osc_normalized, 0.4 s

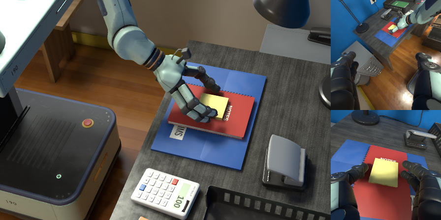R 731 -101 47, 80 0 -60, 9 -99 12, 90, tips 0 -59 176, 15 53 178, -15 53 178. L 462 233 283, 60 -46 -66, -70 -70 -14, 152, tips 0 92 177, 15 -91 178, -15 -91 178. Camera 947 -1018 1073, -24 62 -75, 95 31 -4

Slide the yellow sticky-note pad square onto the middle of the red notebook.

[-0.053, -0.017, 0.248, 0.019, 0.027, 0.045, -0.37, 0.000, -0.024, 0.007, 0.000, 0.047, 0.000, 0.000, 0.046, 0.000, 0.000, 0.002, -0.001, 0.000, 0.000, 0.000, -1.00, 0.000, 0.000, 0.000, 0.000, 0.000, 0.000, 0.000, 0.000, 0.000]
